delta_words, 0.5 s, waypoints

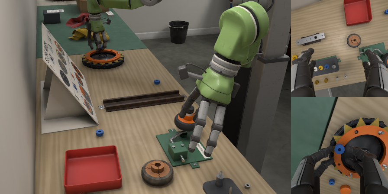R -245 563 1571, 0 100 1, 67 0 -74, 31, tips 19 -23 146, 18 23 147, -18 24 146, -18 -23 147. L 118 407 590, -31 95 -8, -2 8 100, 126, tips 18 74 147, 18 -74 147, -18 -74 147, -18 74 147. Base. Camera 1438, 1 48 88, 100 -1 0

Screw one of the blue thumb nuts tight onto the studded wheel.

R right 16 near 6 ccw 58 open 1t499499501i500500500m500500500r500501500 L right 0 tipaway 0 B500500500
